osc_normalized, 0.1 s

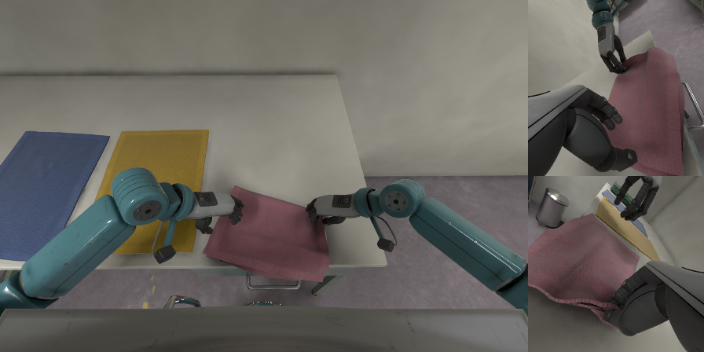R 364 -146 818, 4 11 -99, 32 94 11, 0, tips 15 41 122, 19 55 124, 4 55 124. L 325 98 893, -1 3 -100, -47 88 4, 44, tips 15 -18 125, 21 -76 126, 4 -76 126. Base. Head 0 57. Camera 113 0 1425, 54 0 -84, 0 -100 0

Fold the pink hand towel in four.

[0.000, 0.000, 0.000, 0.000, 0.000, 0.000, 1.00, 0.000, 0.000, 0.000, 0.000, 0.000, 0.000, 0.000, 0.000, 0.000, 0.000, 0.000, 0.000, 0.000, 0.000, 0.000, 0.10, 0.000, 0.000, 0.000, 0.000, 0.000, 0.000, 0.000, 0.000, 0.000, 0.000, 0.000, 0.000, 0.000, 0.000]
